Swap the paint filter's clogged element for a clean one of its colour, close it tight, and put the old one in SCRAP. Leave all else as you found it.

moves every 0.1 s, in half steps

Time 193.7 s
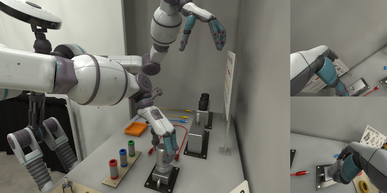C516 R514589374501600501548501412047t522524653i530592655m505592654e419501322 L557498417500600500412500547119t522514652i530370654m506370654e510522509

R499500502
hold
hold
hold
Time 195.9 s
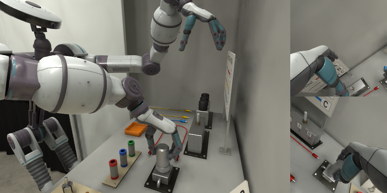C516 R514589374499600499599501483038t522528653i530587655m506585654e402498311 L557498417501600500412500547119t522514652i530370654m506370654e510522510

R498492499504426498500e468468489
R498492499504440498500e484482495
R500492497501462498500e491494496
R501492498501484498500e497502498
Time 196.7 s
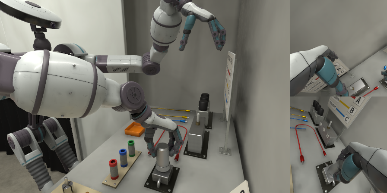C516 R513588374500600500597500526038t521527653i530586655m505585654e397494309 L556498417501600500412500547119t522514652i530370654m506370654e510522509

R503482500t502526493i500481495m501490497
R501470498
R500458500
R499438502
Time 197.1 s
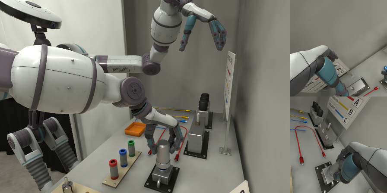C516 R514583374500600500597500526038t521527653i531586655m506585654e396492309 L557498417500600500412500547119t522514652i530370654m506370654e510522509

R499418502
R509406502500504500500e493452510
R523404502502510501500e504446518
R550422502500520503500e532454531
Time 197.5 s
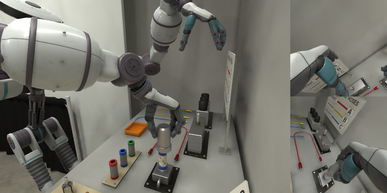C516 R516566374500600500597500523038t521527653i531586655m506585654e395483310 L556498417501600500412500547119t522514652i530370654m506370654e510522509

R582452503499528502500e562474544
R604488504500532500500e584488555
R608520505500534500500e589502558
R592550503498534499500e586516556
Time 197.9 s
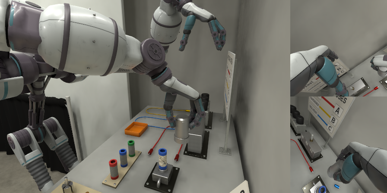C516 R533562375499600501600501503038t521527653i531586655m506585654e409480320 L557498417501600500412500547119t522514652i530370654m506370654e510522509

R570576502498534499500e576528549
R544596500498534499500e561536538
R526608499498536496500e552542531 Le500500500
R512612501497532498500e542550524
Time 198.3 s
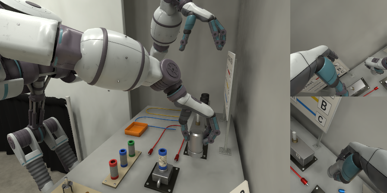C516 R544579375499600501598501479038t521527653i531586655m506585654e422487329 L556498417500600500412500547119t522514652i530370654m506370654e510522509

R506602499498526499500e535544521
R503586500498518499500
R498574499
R499550502
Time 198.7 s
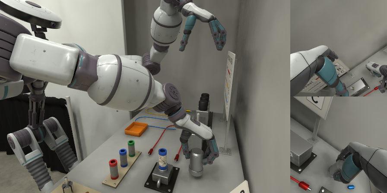C516 R545597375499600500594501466038t521527653i531586655m506585654e428496332 L557498417500600500412500547119t522514652i530370654m506370654e510522510

R498528499t503527493i498482495
R498512499
R498504499
hold
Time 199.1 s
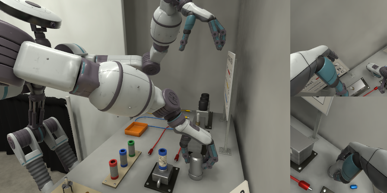C516 R545600375500600500594500466038t521527653i530586655m506585654e428498332 L556498417501600500412500547119t522514652i530370654m506370654e510522510

hold
R500504500500498500500t502520496i499486497m501493498
R498504499500496500500t501507499i500495499m500498499
R498502499t500499500i500501500m500501500
hold
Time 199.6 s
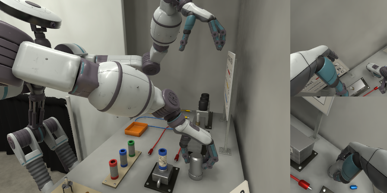C516 R545600375500600500595500468040t522526653i530587655m506586654e428498332 L556498417501600500412500547119t522514652i530370654m506370654e510522510

R500500500m500501500
R500496500t500499500i500501500m500501500
R500486500t500497500i500503500m500503500
R500474500t499494500i500507500m500508500
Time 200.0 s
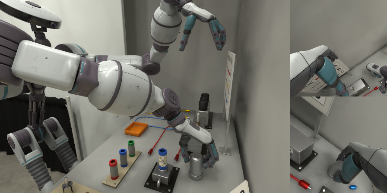C516 R545599375500600500595500468046t522523653i530590655m505589654e428497332 L557498417500600500412500547119t522514652i530370654m506370654e510522510

R500456500500498500500t500492500i500509500m500510500
R497442500t500495500
R492424501500496500500t500499500
R480412500500494500500e471444486
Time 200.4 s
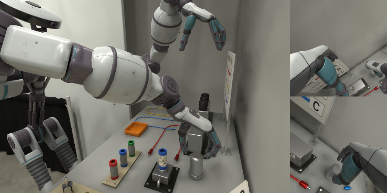C516 R544587375500600499595500470060t521518653i530598655m505598654e425491330 L557498417500600500412500547119t522514652i530370654m506370654e510522510

R458414496502494501500e453442476
R434428496502494501500e439446465
R415448494
R402472495500494500500
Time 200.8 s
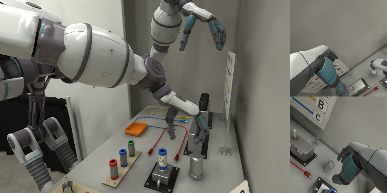C516 R530574374501600500596499473060t521518653i530598655m505598654e414481324 L556498417500600500412500547119t522514652i530370654m506370654e510522509

R408488494500494503500
R419496495500494503500
R438502496500496503500
R455502497
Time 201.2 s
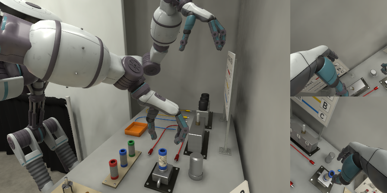C516 R515572373501600500597499477060t521518653i530598655m505598654e401479316 L556498417501600500412500547119t522514652i530370654m506370654e510522509

R477502498
R490502500
Re500490503
hold
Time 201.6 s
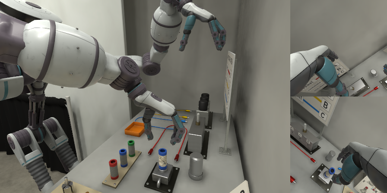C516 R513572373500600500597500477060t521518653i530598655m505598654e399478314 L556498417501600500412500547119t522514652i530370654m506370654e510522509

R502500501500498500500
hold
R501500498
hold
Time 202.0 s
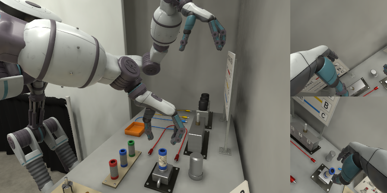C516 R513572373500600500597500478060t521518653i530598655m505598654e399478315 L556498417501600500412500547119t522514652i530370654m506370654e510522510

hold
R500510503t500503500i499498500m500498500
R499522504t500506500i499494500m500495500
R501538506
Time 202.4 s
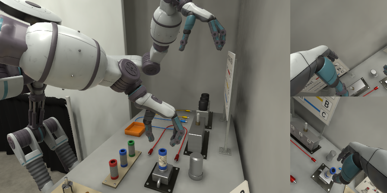C516 R513575374500600500597500478052t522522654i530594655m505594654e400479315 L556498417501600500412500547119t522514652i530370654m506370654e510522510

R501548506t500505500i500494500m500495500
R500556503t500504500i500494500m500495500
R500558500t500504500i500494500m500495500
R500552500t500504500i500494500m500495500
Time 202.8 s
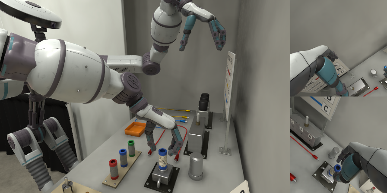C516 R513586374500600500597500478040t522527654i529587655m506588654e403485314 L556498417501600500412500547119t522514652i530370654m506370654e510522509

R500544500t500505500i500493500m500495500e513520502
R500530500t500505500i500493500m500495500
R500518500t500505500i500493500m500495500
Rt500505500i500493500m500495500
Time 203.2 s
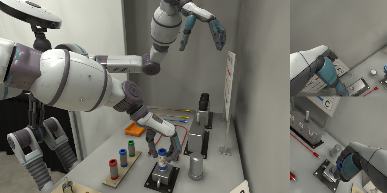C516 R514592374500600500597500478027t522533654i529579655m506582654e405488315 L556498417501600500412500547119t522514652i530370654m506370654e510522509

R499502502t500505500i500496500m500495500
Rt499506499i500499499m500495500
Rt500501499m500495500
Rm500495500
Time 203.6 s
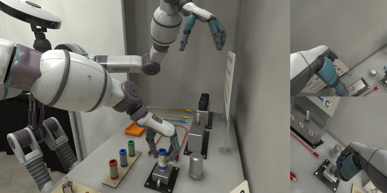C516 R513592374500600500597500478022t521535653i530579655m505576655e405489315 L556498417501600500412500547119t522514652i530370654m506370654e510522509

Rt500505499i500495499m500499499
R500500500t501512498i500491498m500498499
Rt501517496i500488497m501497498
hold
Rm500495498
